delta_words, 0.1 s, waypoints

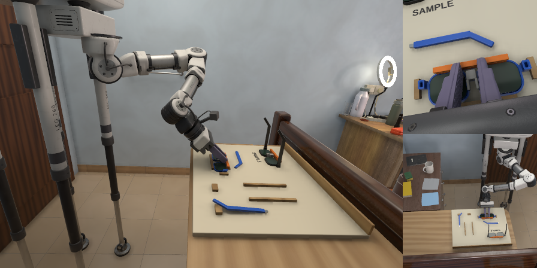R 90 314 620, 74 68 3, 4 -1 -100, 20. Base. Camera 348, 2 35 94, 100 -6 0

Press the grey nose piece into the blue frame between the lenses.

R up 2 tipleft 1 B500500500
